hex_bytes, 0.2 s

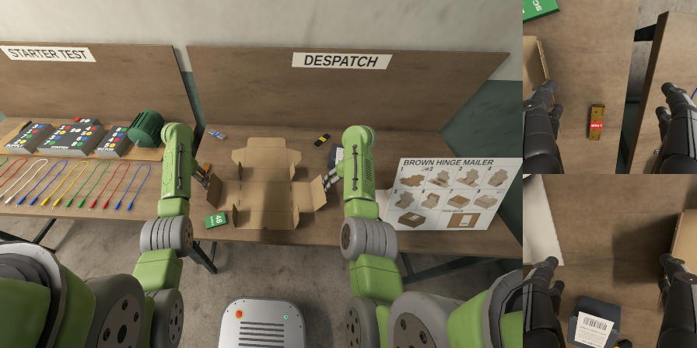R 336 661 451, 16 99 0, -99 16 2, 126, tips 18 -74 147, 18 73 147, -18 76 146, -18 -74 147. L -298 661 466, -16 99 1, -99 -16 2, 126, tips 18 74 147, 18 -74 146, -18 -74 147, -18 74 147. Base. Camera 1562, 0 79 61, 100 0 0

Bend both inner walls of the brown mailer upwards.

7F98DA7B38008008000008008008008008117F78007F180C8008008008007247A98008008000008008008008007EE7F8800800800800800800800800800
